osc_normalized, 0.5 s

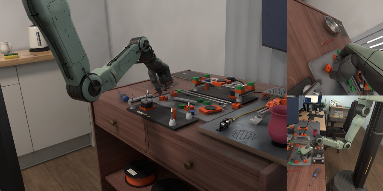R 626 187 59, 12 -23 -97, 88 48 -1, 20, tips 19 29 148, 20 84 150, 8 52 90, -13 48 80. Base. Camera -92 -809 412, 50 81 -30, 84 -54 -6

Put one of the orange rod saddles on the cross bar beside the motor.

[0.004, 0.000, -0.057, -0.003, 0.003, -0.013, 0.65, 0.000, 0.000, 0.000, 0.000, 0.000, 0.000, 0.000, 0.000, 0.000, 0.000, 0.000, 0.000, 0.000, 0.000, 0.000]
